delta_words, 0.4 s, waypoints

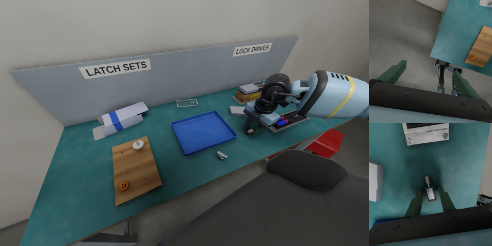R 291 410 355, 1 100 1, 47 0 -88, 38. L -424 155 0, 0 100 0, 89 0 46, 110. Base. Head -28 46. Camera 429, 0 72 70, 100 0 0

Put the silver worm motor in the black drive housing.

R left 1 tipaway 0 close 28 L right 0 B500500500
